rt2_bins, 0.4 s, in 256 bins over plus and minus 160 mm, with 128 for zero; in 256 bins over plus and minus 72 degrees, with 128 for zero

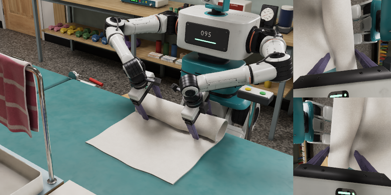R 376 -104 52, -53 0 -85, 85 0 -53, 104. L 375 135 51, -53 0 -85, -85 0 53, 103. Base. Camera 1502 666 775, -73 -52 -45, -59 81 2

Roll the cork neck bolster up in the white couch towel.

0 184 128 151 127 98 128 30 184 127 151 128 98 128 30 128 128 128
